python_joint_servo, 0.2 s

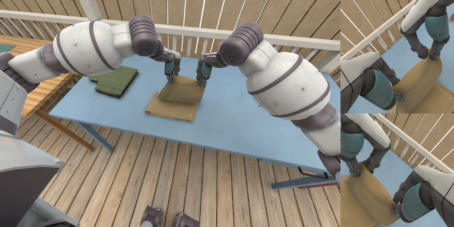R joints 84 27 -59 114 47 -85 42, 676 67 1018, -3 5 -100, 87 49 0, 0, tips 22 47 153, 30 65 155, 7 63 154. L joints 84 61 -61 126 54 -74 53, 648 201 1015, -1 -6 -100, -98 18 0, 0, tips 24 -45 154, 31 -66 156, 5 -59 154. Torso joints 470. Base. Head 22 55. Camera 190 27 1420, 53 21 -82, 37 -93 0
right.servo_j([1.460, 0.475, -1.022, 1.986, 0.818, -1.486, 0.739])
right.gripper.move(0.000)
right.move_thumb(0.022, 0.047, 0.153)
right.move_index(0.030, 0.065, 0.155)
right.move_middle(0.007, 0.063, 0.154)
left.servo_j([1.473, 1.071, -1.056, 2.205, 0.940, -1.299, 0.917])
left.gripper.move(0.000)
left.move_thumb(0.024, -0.045, 0.154)
left.move_index(0.031, -0.066, 0.156)
left.move_middle(0.005, -0.059, 0.154)
torso.move(0.470)
base.move(0.000, 0.000, 0.000)
head.move(0.383, 0.959)

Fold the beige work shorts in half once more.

right.servo_j([1.461, 0.474, -1.022, 1.986, 0.818, -1.489, 0.739])
right.move_thumb(0.026, 0.083, 0.137)
right.move_index(0.029, 0.040, 0.143)
right.move_middle(0.007, 0.052, 0.149)
left.servo_j([1.474, 1.070, -1.056, 2.205, 0.941, -1.302, 0.915])
left.move_thumb(0.026, -0.083, 0.137)
left.move_index(0.029, -0.039, 0.143)
left.move_middle(0.007, -0.048, 0.148)
head.move(0.382, 0.959)
